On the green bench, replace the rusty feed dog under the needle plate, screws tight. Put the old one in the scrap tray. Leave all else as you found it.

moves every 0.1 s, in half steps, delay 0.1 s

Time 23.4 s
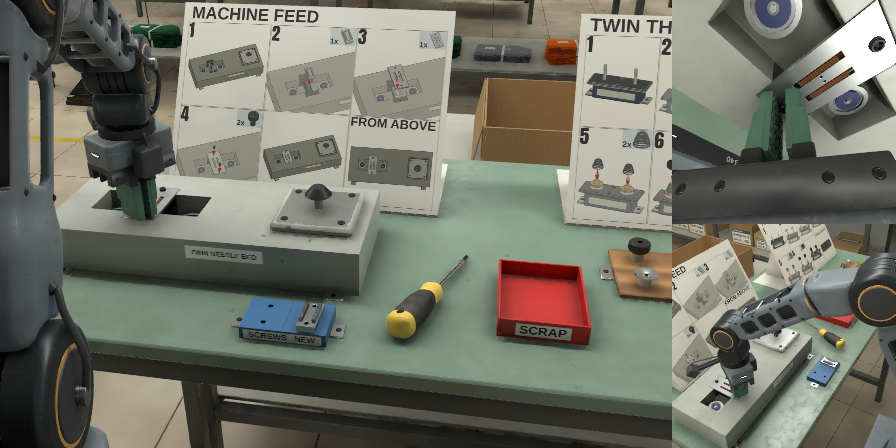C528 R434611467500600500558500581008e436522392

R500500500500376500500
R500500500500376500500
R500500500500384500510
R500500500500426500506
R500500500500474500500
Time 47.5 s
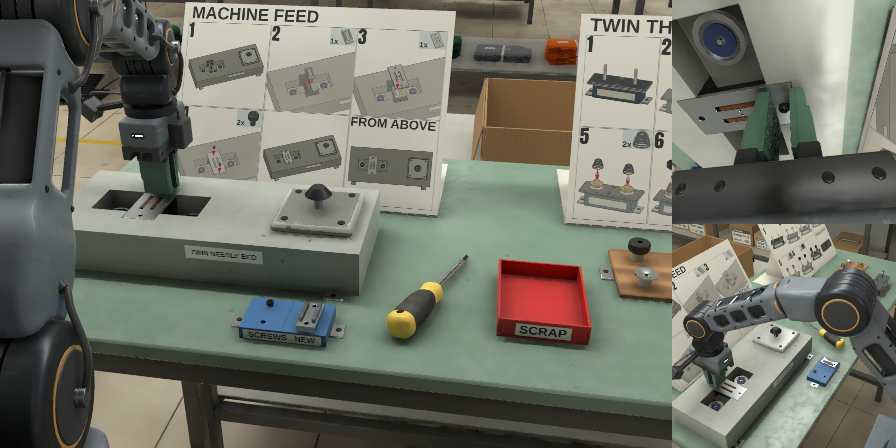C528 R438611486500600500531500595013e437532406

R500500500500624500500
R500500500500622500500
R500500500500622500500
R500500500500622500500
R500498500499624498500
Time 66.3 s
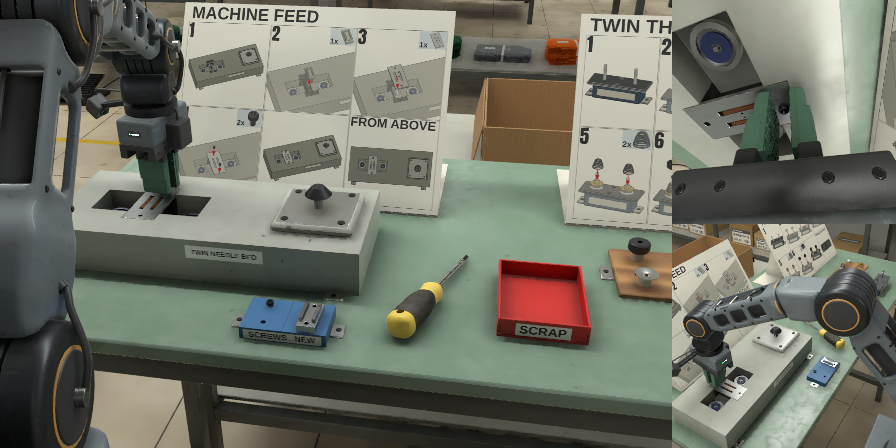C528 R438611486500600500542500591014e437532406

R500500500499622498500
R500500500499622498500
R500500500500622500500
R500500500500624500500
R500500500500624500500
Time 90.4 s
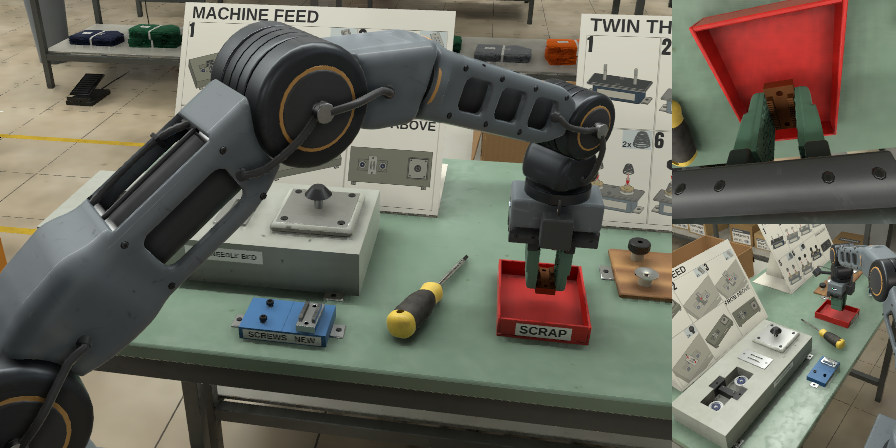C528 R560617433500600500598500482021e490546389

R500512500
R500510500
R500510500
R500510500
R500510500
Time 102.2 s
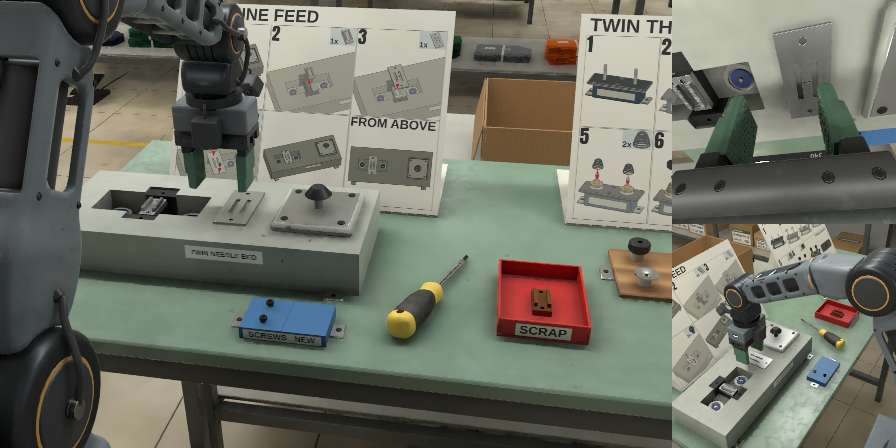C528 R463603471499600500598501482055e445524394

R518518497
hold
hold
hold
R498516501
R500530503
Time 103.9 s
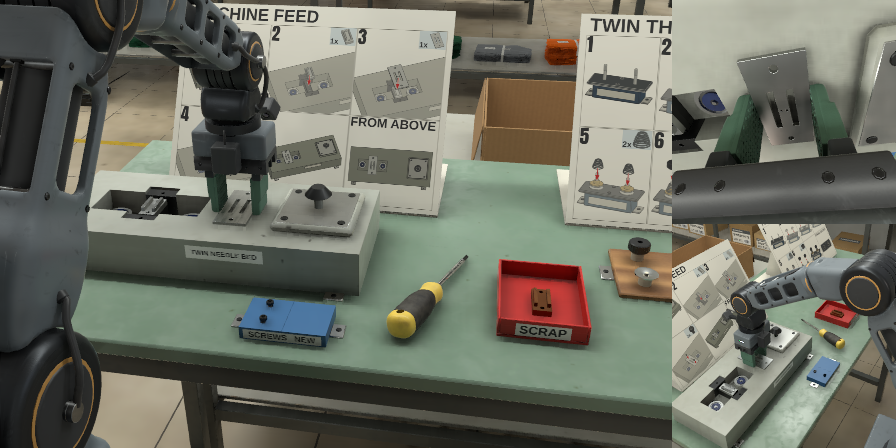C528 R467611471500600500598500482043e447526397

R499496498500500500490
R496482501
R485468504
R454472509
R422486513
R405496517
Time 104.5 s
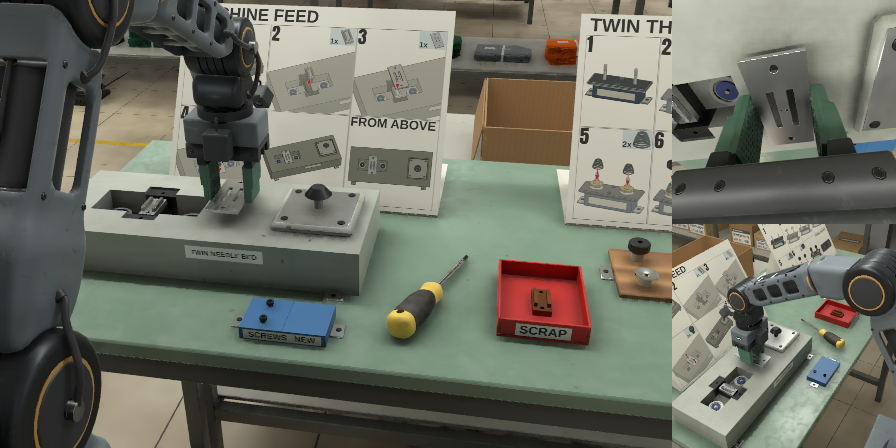C528 R463607472500600500598500482043e446525395

R402498516
R411500515
R425504514
R452514509
R475520504
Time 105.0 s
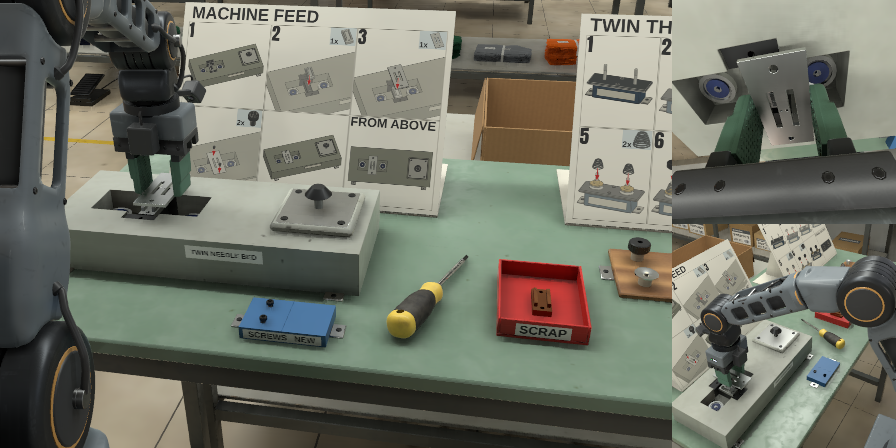C528 R439607476500600500598500482043e437526397

R493514500
R500504500
hold
hold
R501502502506500498500
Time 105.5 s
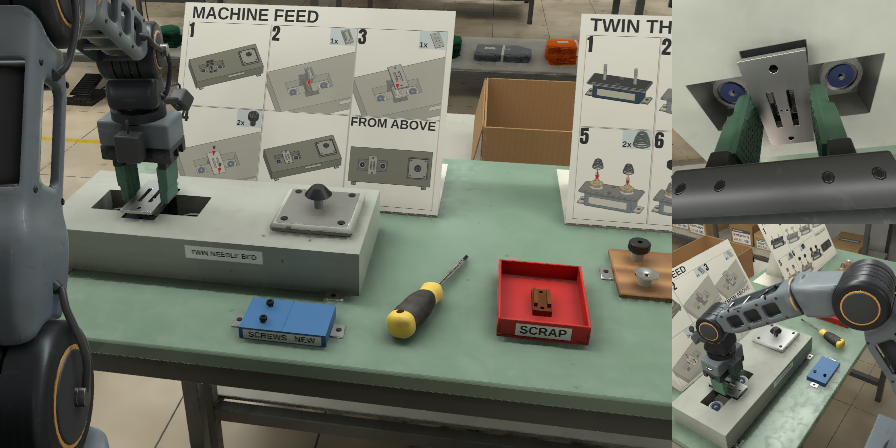C528 R436610476500600500598500482043e436526398

R501504504510502497500
R500506503509500498500
R500508500504500499500
R500506497
R499502496
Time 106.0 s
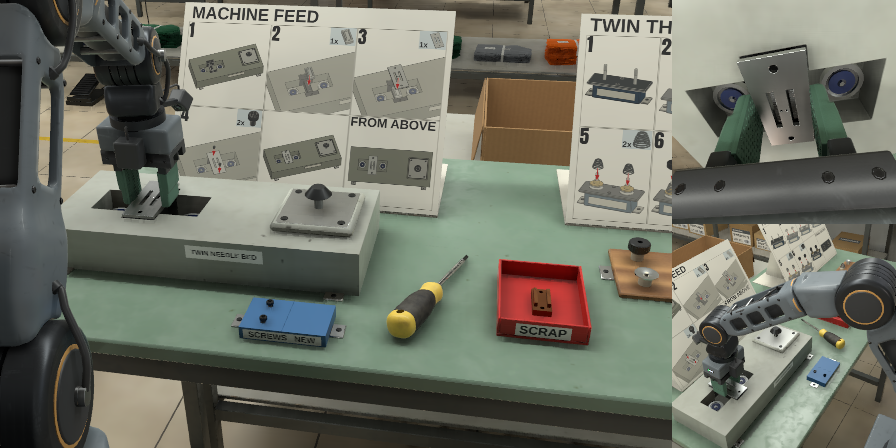C528 R436611477501600505598500482043e436526397

R499502496496500501500
R500504500491500502500
R500506500491500502500
R500504500496500501500
R500502500
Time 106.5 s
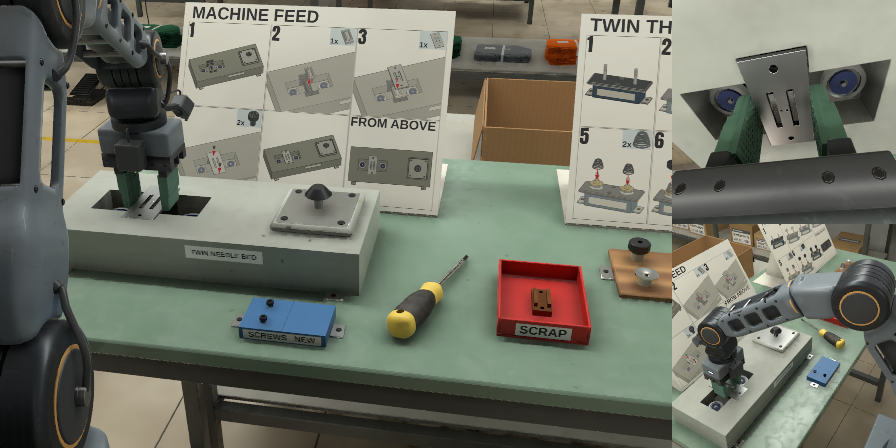C528 R436612476500600501598500481043e436527399

hold
hold
R500502500500500500512
hold
hold
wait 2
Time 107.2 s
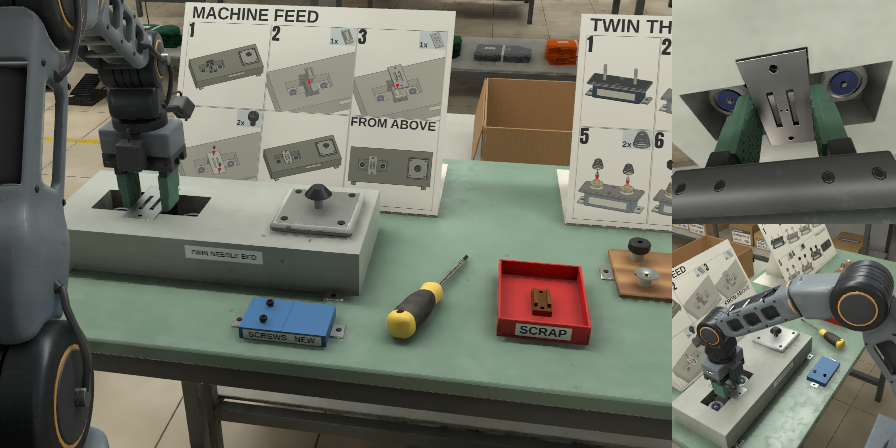C528 R436612476500600500598500481048e436527399

hold
R502488499500500500460
R505472494500500500460
R519466476500500500460
R540478447
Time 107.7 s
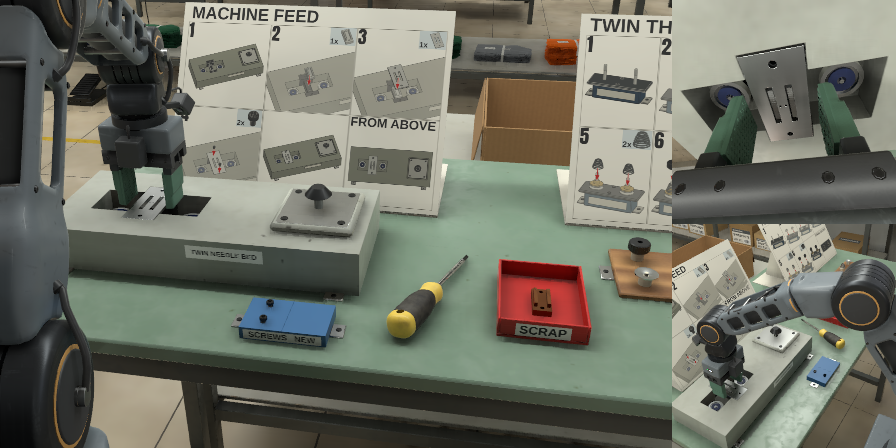C528 R436610476500600500598500482055e436526398

R559490426500500500461
R564496419
R563498418
R563500418
R565500416
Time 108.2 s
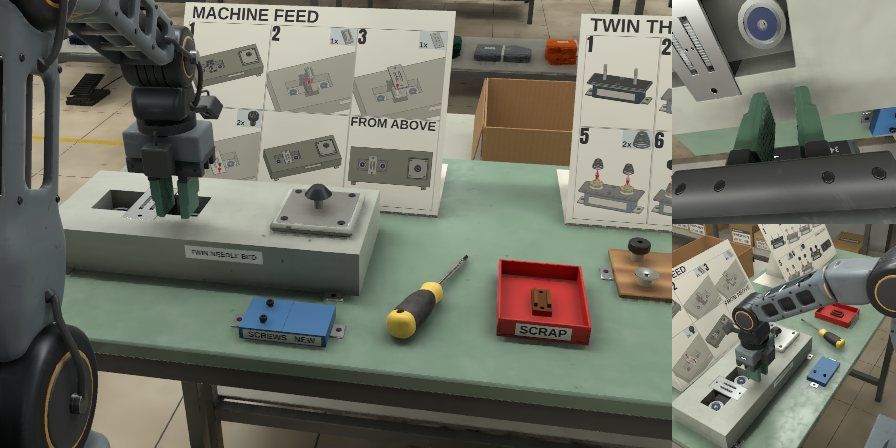C528 R450607458500600501598500482017e440519383

R565500416
R565500416
R565500416
R563502418
R561508422
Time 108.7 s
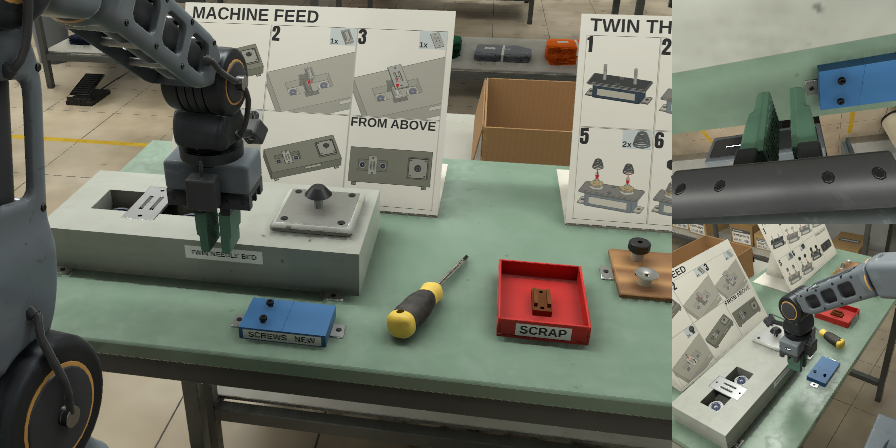C528 R467607437500600501598500482014e442514368

R552520436
R535538456
R517548480
R507548492
R502536499
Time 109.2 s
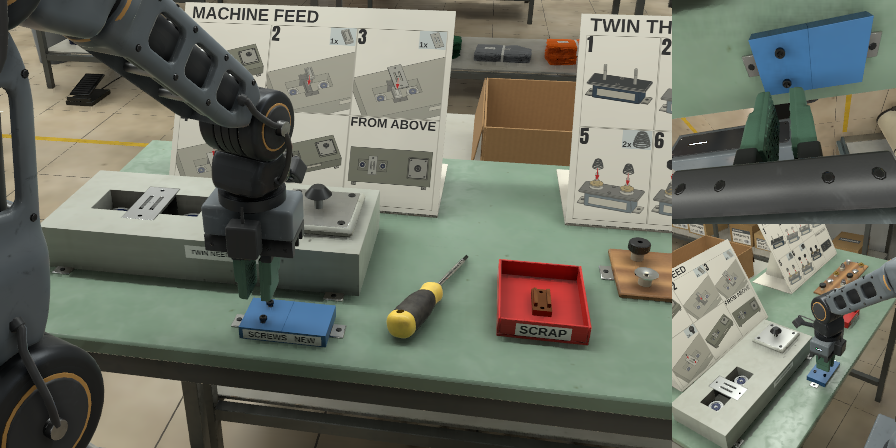C528 R478614423500600500598500482014e442514364

R500518500
hold
hold
R501510502
R501518502
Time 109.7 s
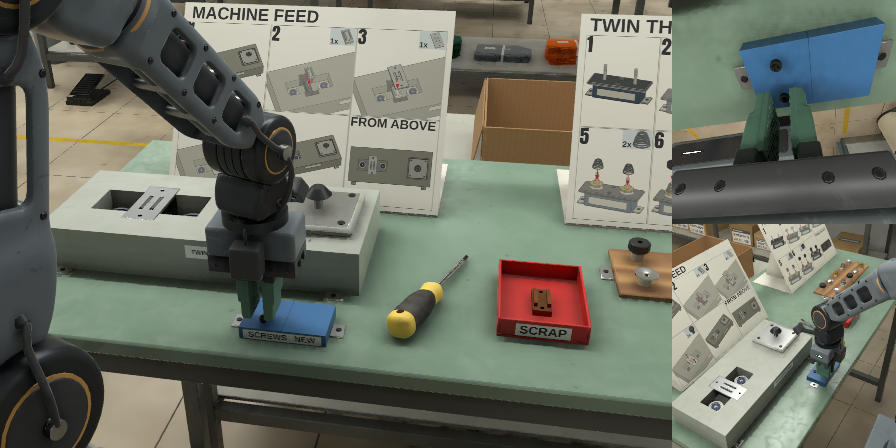C528 R478619422500600500598500482014e444515367

R501518502
R500510500
hold
R500502500
R500502500500500500486
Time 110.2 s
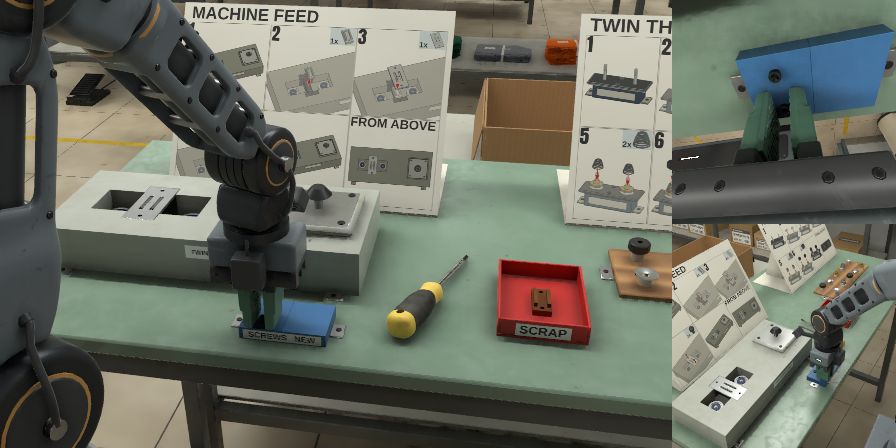C528 R478622423500600500598500482014e446515369

R500500500
hold
hold
hold
hold
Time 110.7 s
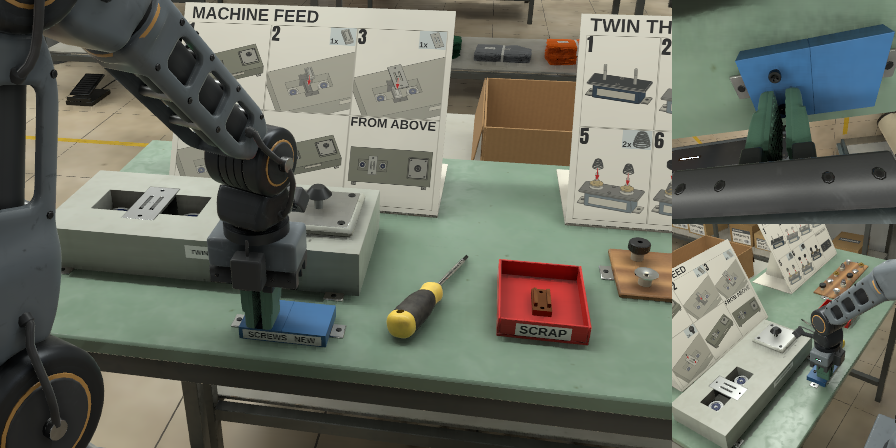C528 R479622423500600500598500482008e446515369

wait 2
R500488500
R500474500
R500450503
R498434507
R485430524
R472440546
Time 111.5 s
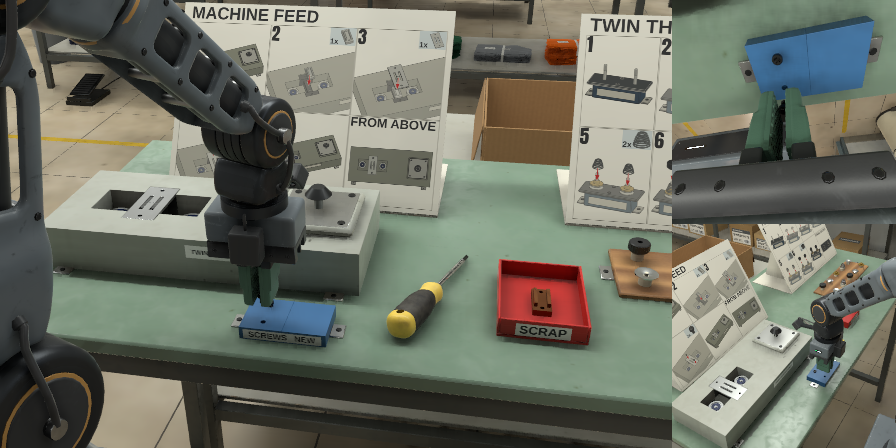C528 R478613423500600500598500482008e442514364

R457464570
R448486584
R443498590
R443502590
R442502589
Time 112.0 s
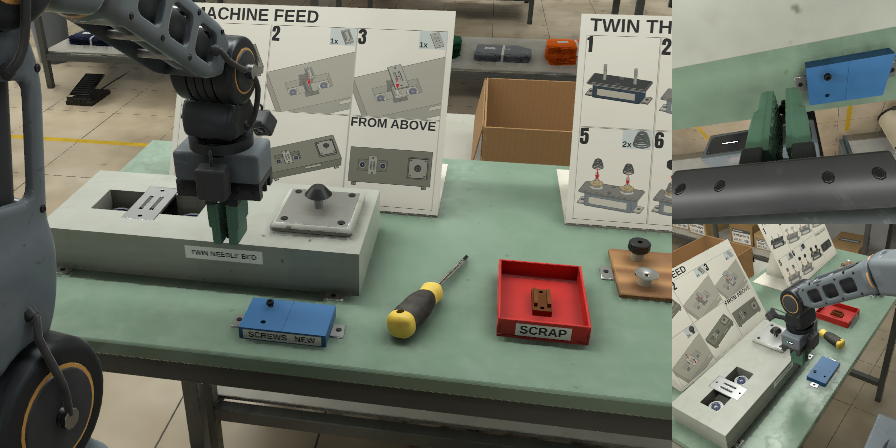C528 R467604441501600500598499482008e442515370

R443502590
R443502590
R443502590
R443502590
R445502589
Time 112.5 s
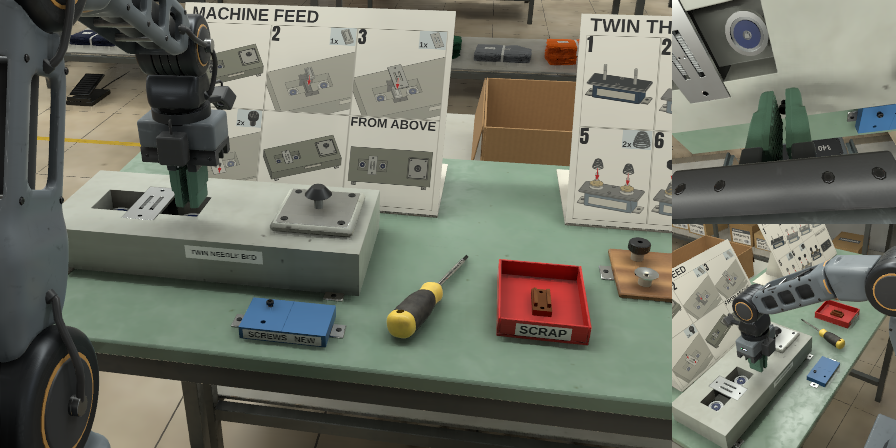C528 R452604464500600500598499482008e441520387

R447502585
R450504580
R465514556
R481524532
R494518512
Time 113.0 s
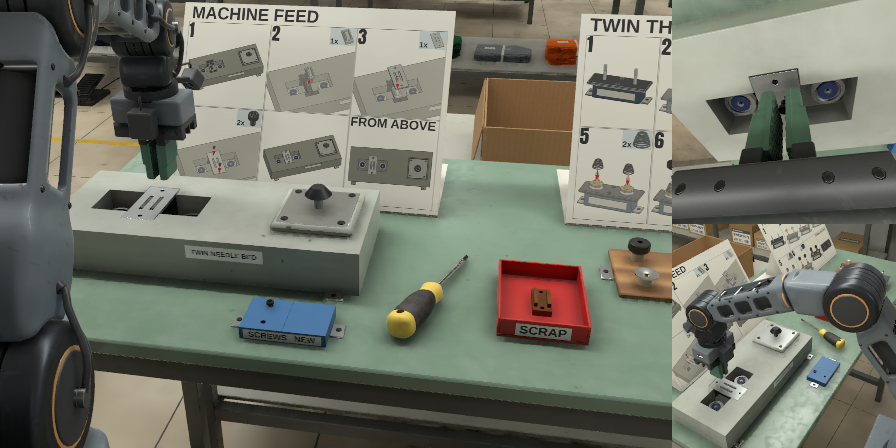C528 R439605484500600500598500482008e437530403

hold
hold
hold
R502502499
hold
R500504500
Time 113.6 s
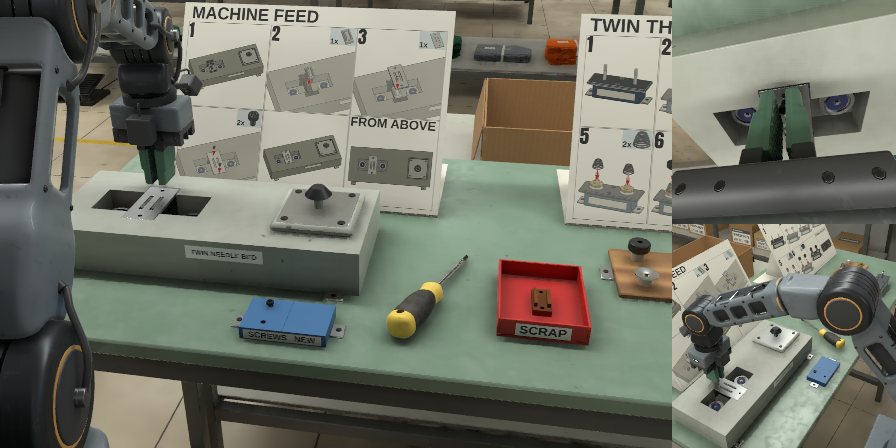C528 R438608486500600500598500482008e437531405

R500508500
R500510500
R500510500
R500508500
R500506500
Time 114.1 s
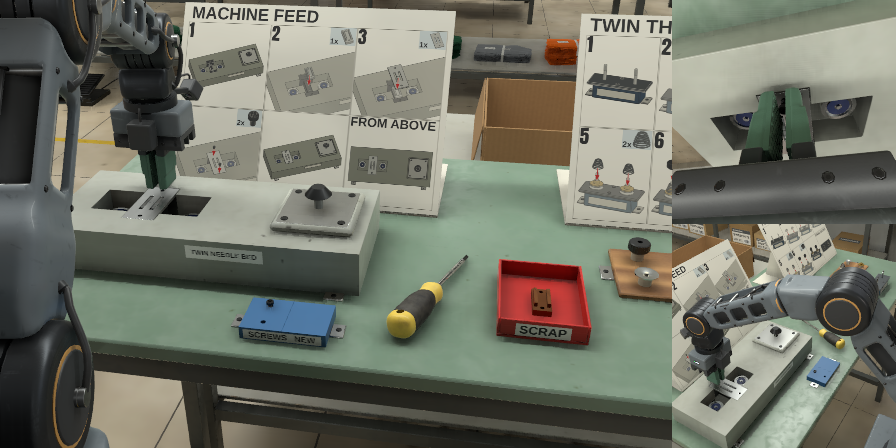C528 R438609486500600500598500482008e437532406

R500506500
R500508500
R500508500
R500500500
hold
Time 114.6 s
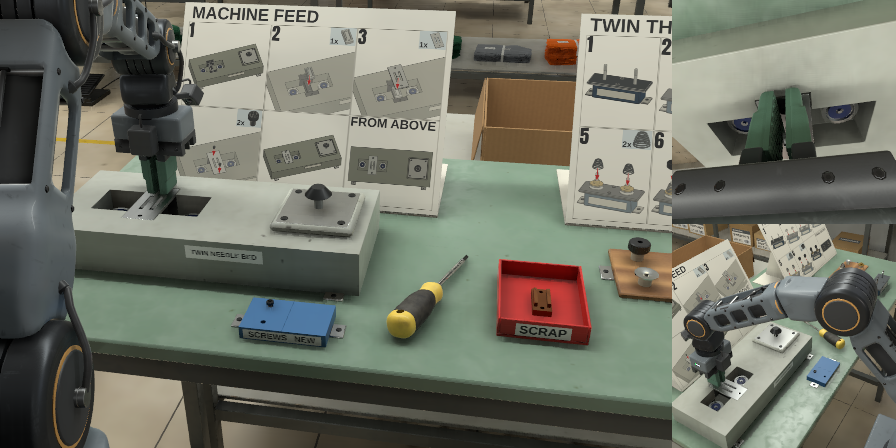C528 R438611486500600500598500482008e437532406

hold
hold
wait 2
R500500500500550500500
R500500500500600500500
R500502500500622500500
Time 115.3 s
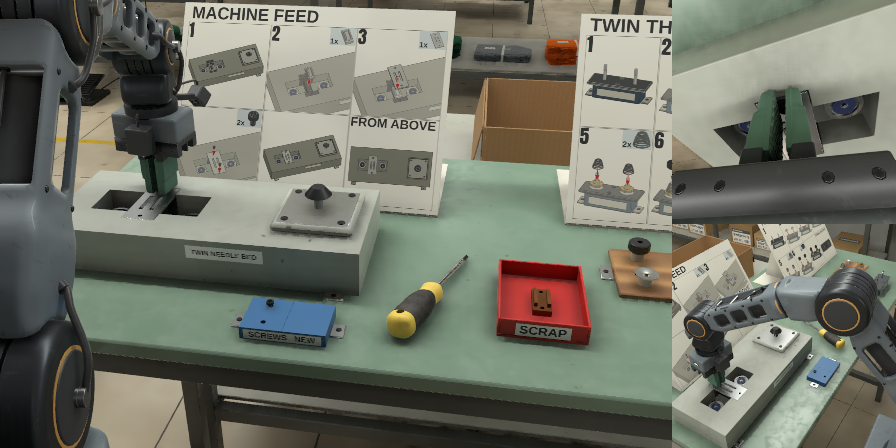C528 R438611486500600500591500460008e437532406

R500502500499622498500
R500502500499624498500
R500500500500624500500
R500500500500622500500
R500502500500622500500
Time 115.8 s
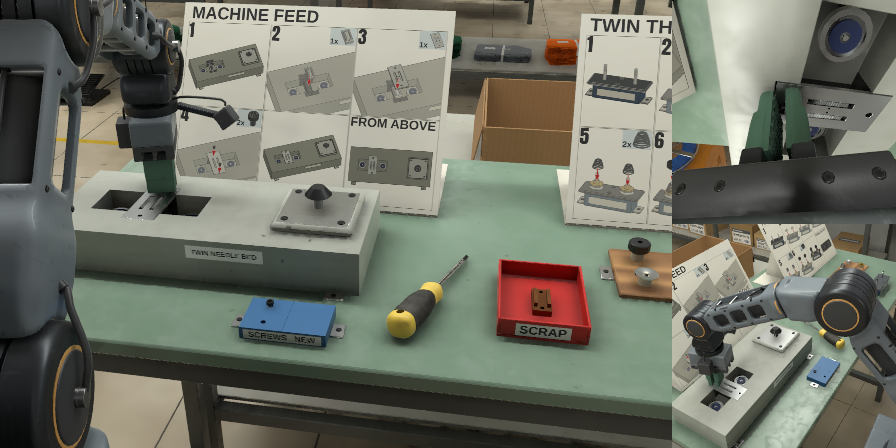C528 R438611485500600500504500400008e437532406

R500502500502624499500
R500502500502618499510
R500502500500572500506
R500500500500516500500
R498500501500452500500
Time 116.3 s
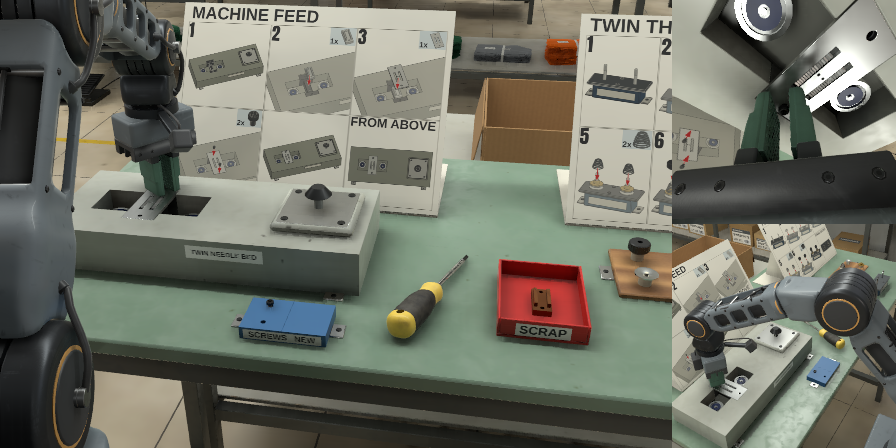C528 R438611485500600500426500433017e437532406

R500498500500404500500
R500500500500382500500
R500500500500378500500
R500500500500378500500
R500500500498376501500
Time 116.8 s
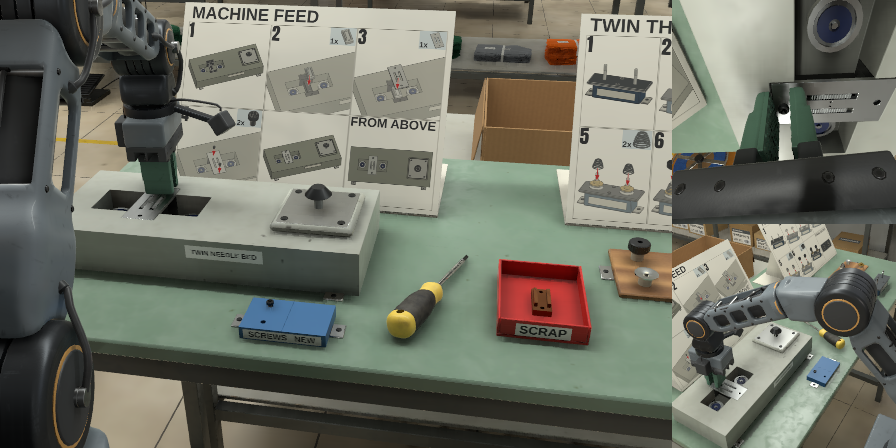C528 R438611485500600500506500400014e437532406

R500500500498376501500
R500500500501376502500
R500500500501376502500
R500498500500378500500
R500500500500378500500
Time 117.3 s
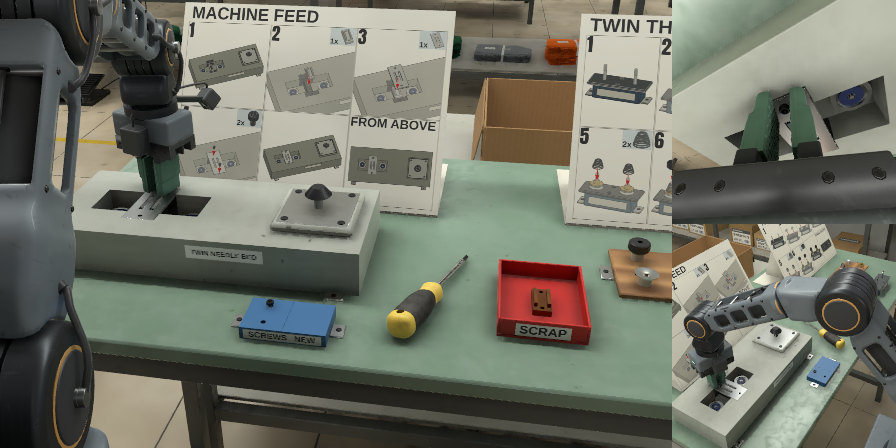C528 R438611485500600500592500462014e437532406

R500500500500378500500
R502500499500376500500
R500500500500376500500
R500500500500376500500
R500500500500378500500
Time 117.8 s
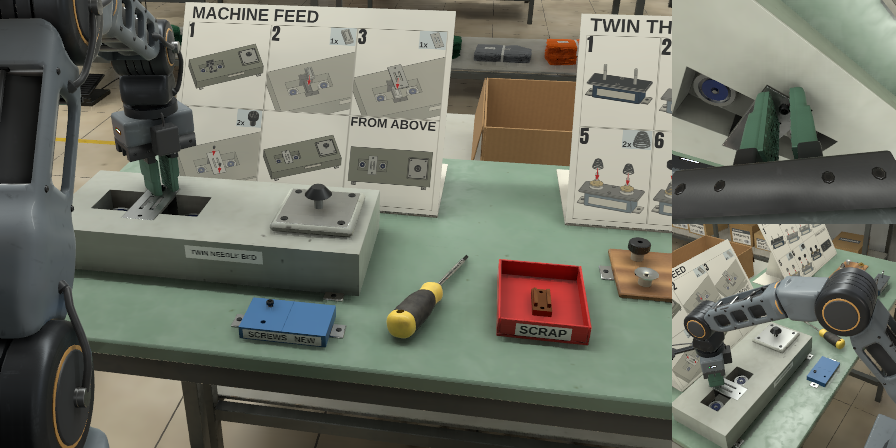C528 R438611486500600501575500566014e437532406

R500500500500376500500
R500500500500378500500
R500500500500376500500
R500500500500384500486
R500500500500428500500
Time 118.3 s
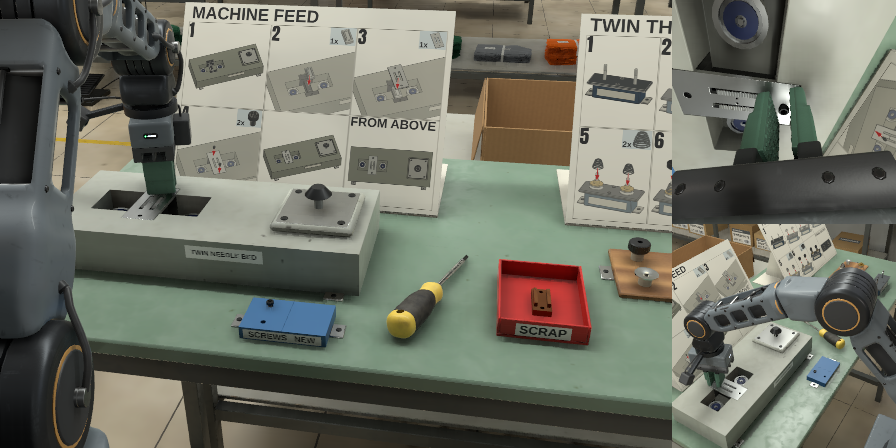C528 R438611486500600500474500597014e437532406

R500500500500484500500
R500500500500548500500
R500500500500596500500
R500500500500618500500
R500500500500622500500
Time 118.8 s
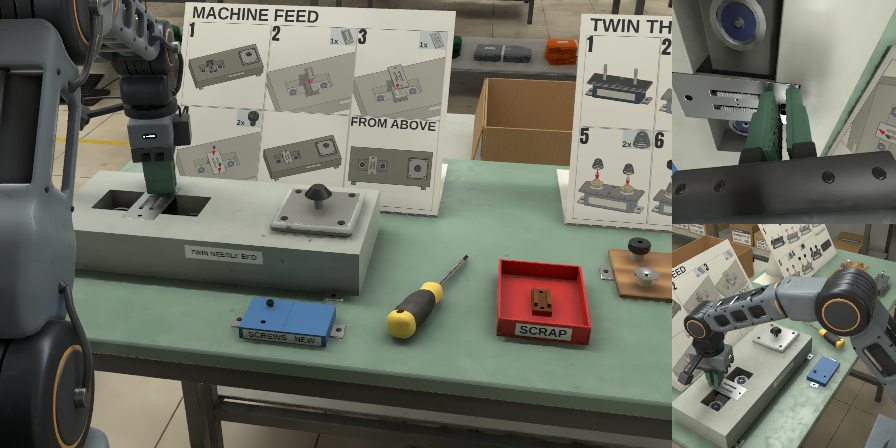C528 R438611486500600500499500600008e437532406

R500500500500624500500
R500500500500622500500
R500500500500622500500
R500500500500622500500
R500500500500624500500
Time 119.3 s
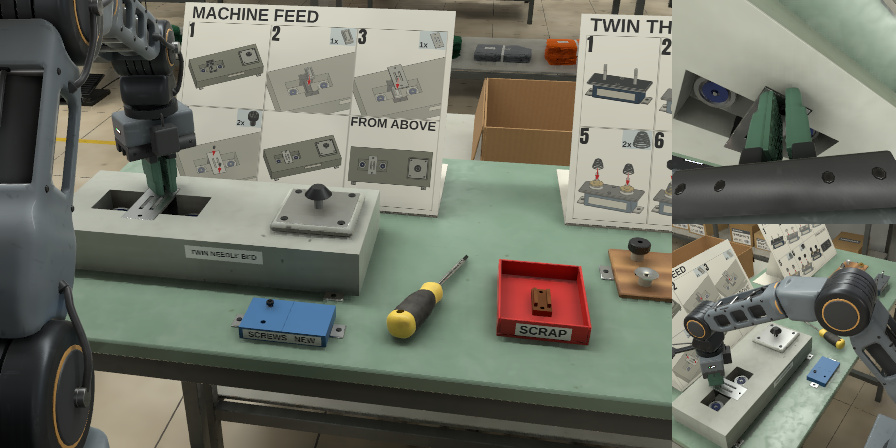C528 R438611486500600500589500546008e437532406

R500500500500624500500
R500500500500622500500
R499500498500622500500
R499500498500622500500
R499500498499624498500
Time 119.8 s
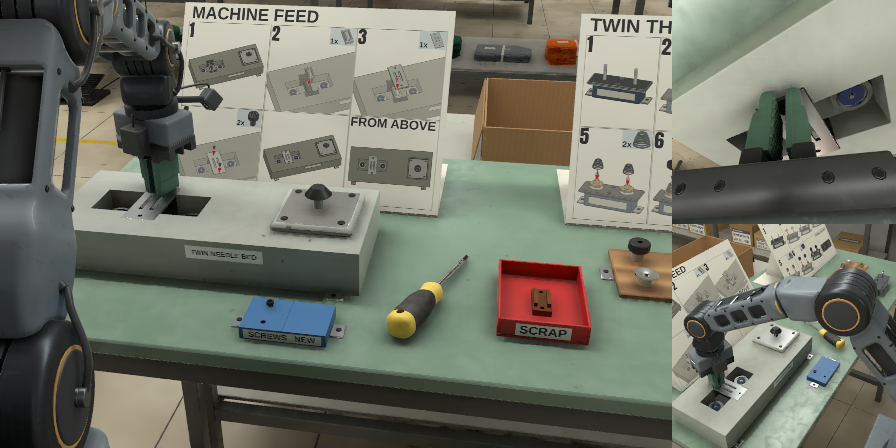C528 R438611486500600501580500440008e437532406

R499500498498624501500
R499500498500624500500
R500500500500622500500
R498500501500624500500
R498500501500624500500
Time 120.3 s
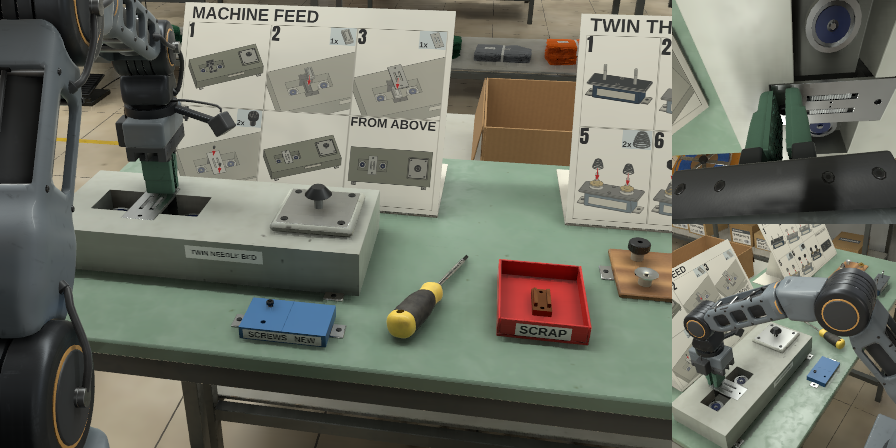C528 R438611485500600500481500402008e437532406

R498500501500614500510
R498500501500570500506
hold
hold
hold
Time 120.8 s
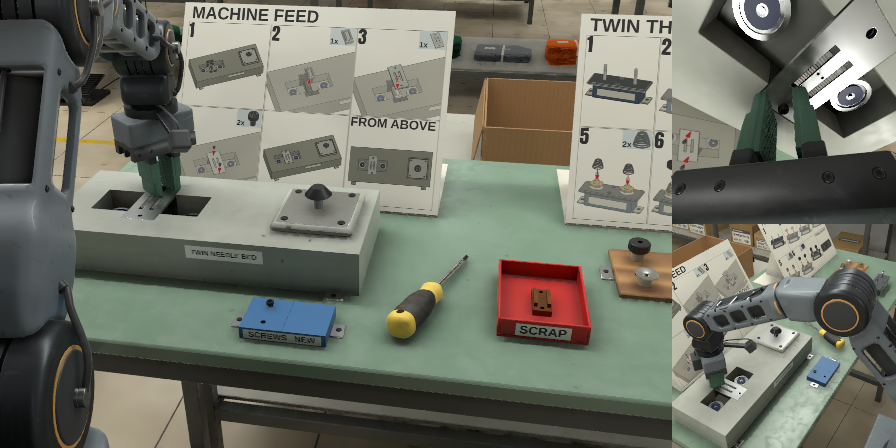C528 R438611486500600500426500433018e437532406

hold
hold
hold
R500498500500452500500
R500498500500402500500
R500500500500380500500
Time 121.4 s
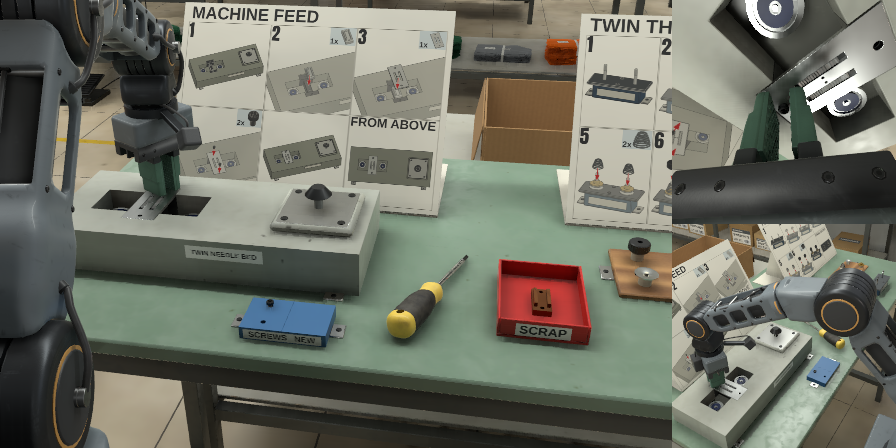C528 R438611486500600500444500417014e437532406

R500500500500378500500
R500500500500376500500
R500500500501374502500
R502500499498376501500
R502500499498378501500
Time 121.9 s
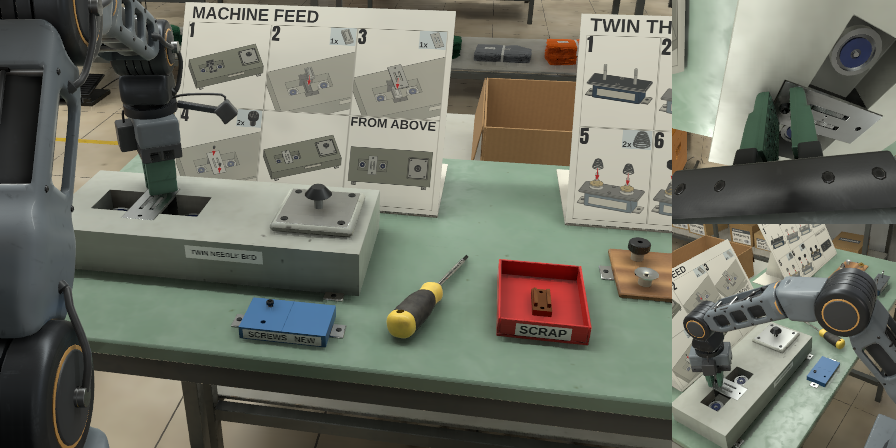C528 R438611486500600500549500413014e437532406

R500500500500378500500
R500500500501376502500
R500500500500376500500
R500500500500376500500
R500500500500378500500
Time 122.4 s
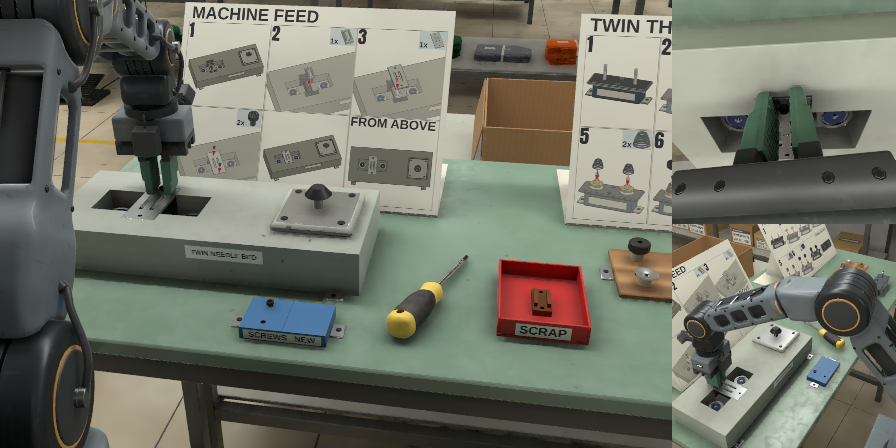C528 R438611486500600500600500505014e437532406

R500500500500378500500
R500500500500378500500
R500500500500378500500
R500500500498378501500
R500500500500376500500
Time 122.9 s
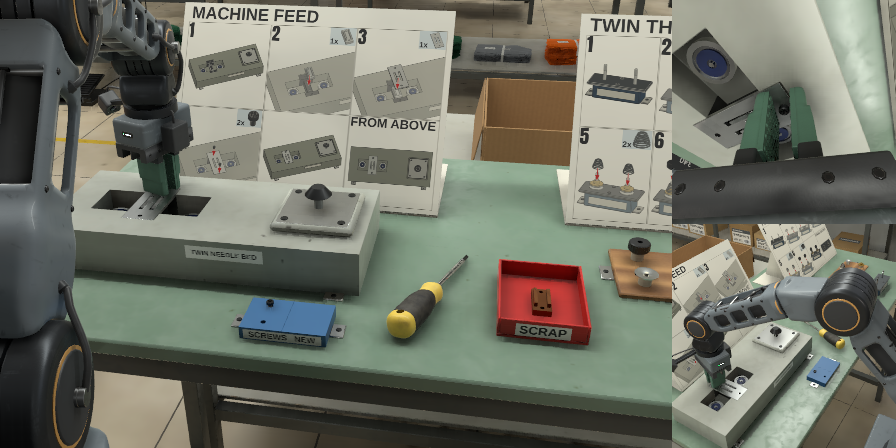C528 R438611486500600500540500592014e437532406

R500500500500376500500
R500498500500386500486
R500498500500428500500
R500500500500484500500
R500500500500548500500
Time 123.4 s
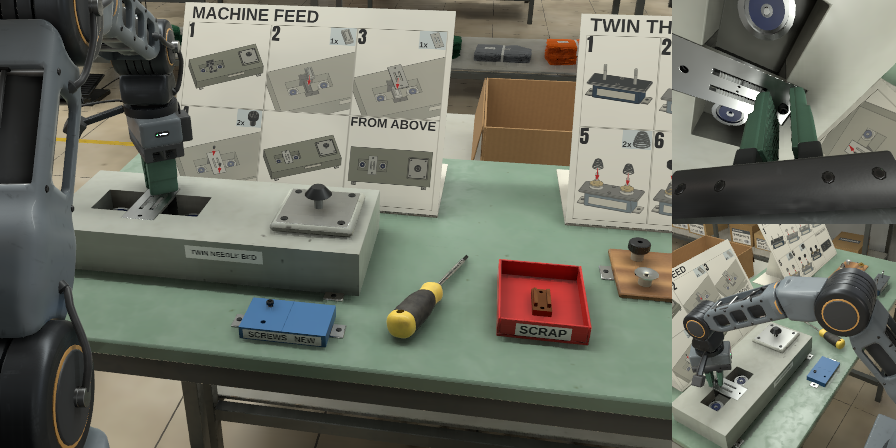C528 R438611486500600500455500590014e437532406

R500500500500596500500
R500500500500618500500
R500500500500622500500
R500500500500624500500
R500500500500624500500
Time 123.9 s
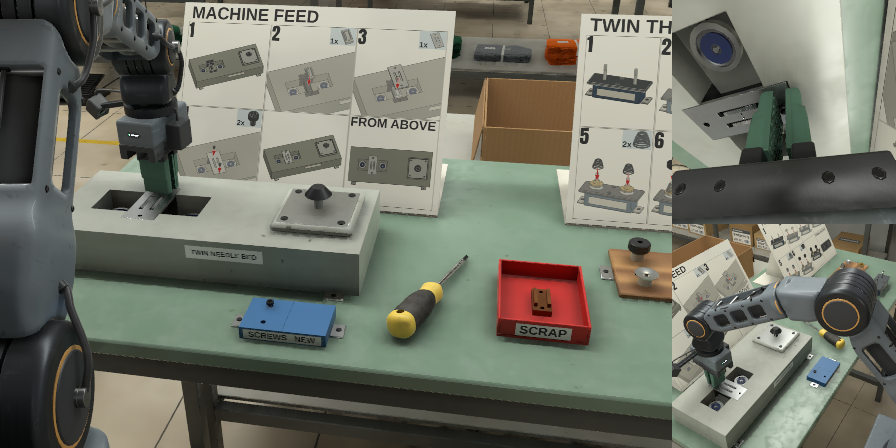C528 R438611486500600500542500591008e437532406

R500500500500622500500
R500500500499622498500
R500500500499624498500
R500500500500624500500
R500500500500624500500
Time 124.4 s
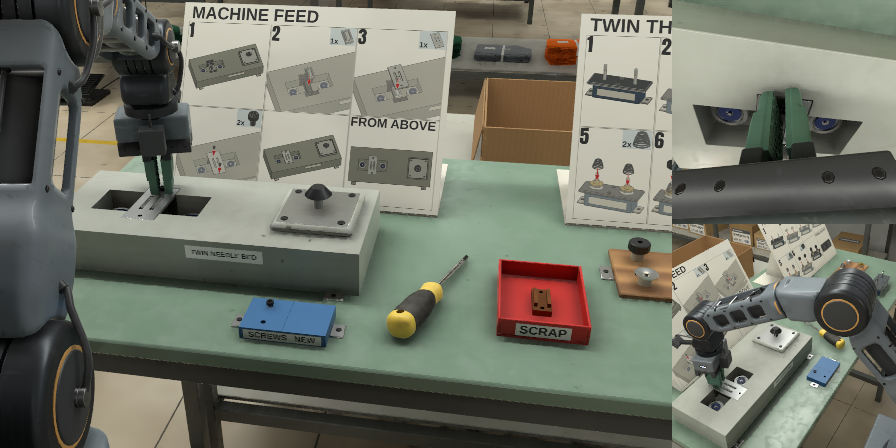C528 R438611486500600500600500503008e437532406

R499500498500622500500
R499500498500624500500
R499500498500624500500
R499500498499624498500
R499500498499622498500
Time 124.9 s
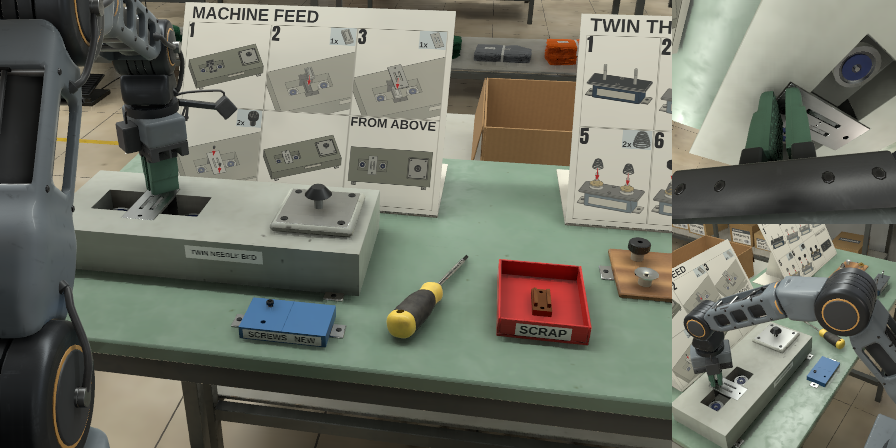C528 R438611486500600500546500411008e437532406

R499500498500624500500
R498500501500624500500
R498500501500624500500
R498500501500616500510
R498500501502574499506
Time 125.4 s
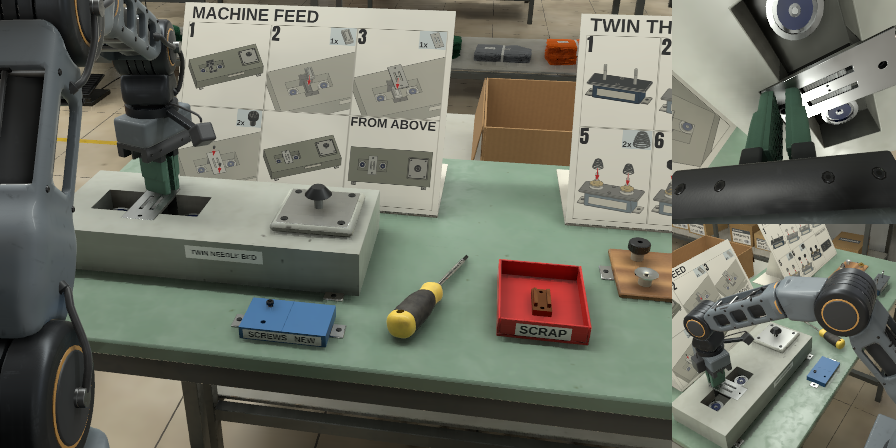C528 R438611485500600499442499419008e437532406

R498500501502518499500
R498500501500452500500
R498500501500404500500
R500500500500380500500
R502500499501376502500
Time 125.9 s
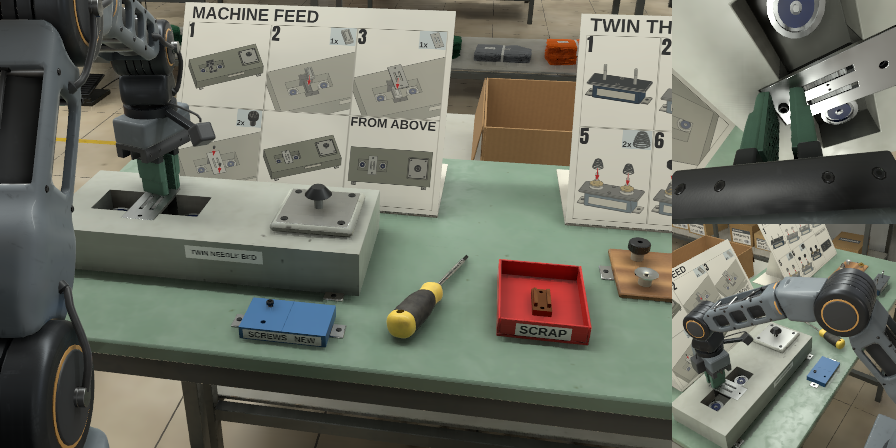C528 R438611486500600500462500407014e437532406

R500500500498376501500
R500500500498376501500
R500500500500376500500
R502500499501376502500
R500498500500378500500
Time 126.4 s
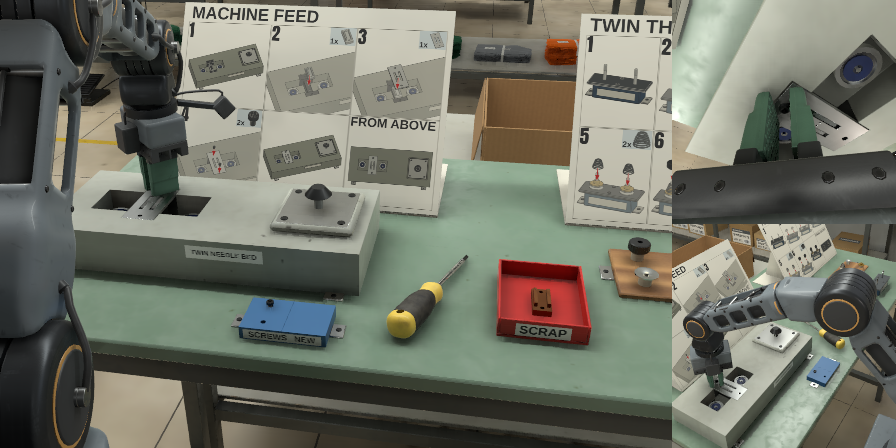C528 R438611486500600500567500426014e437532406

R500500500500378500500
R500500500500378500500
R502500499498376501500
R500500500498376501500
R500500500500378500500
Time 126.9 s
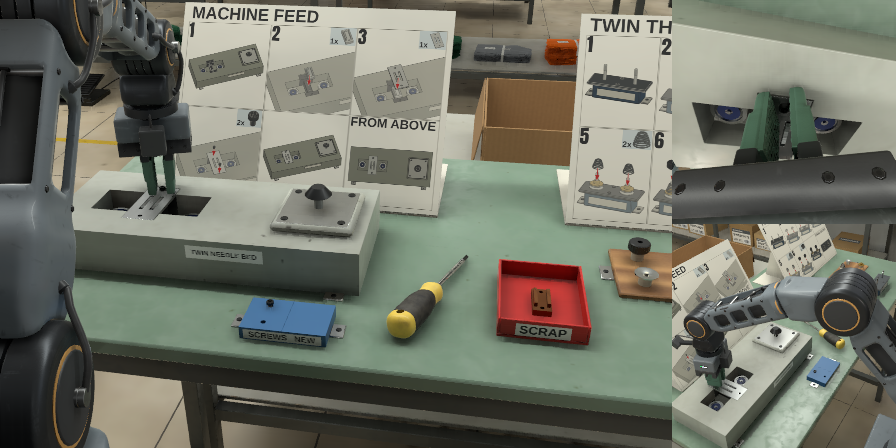C528 R438611485500600500596500527014e437532406

R500500500501378502500
R500498500501376502500
R501500502500376500500
R500500500500376500500
R500500500500376500500
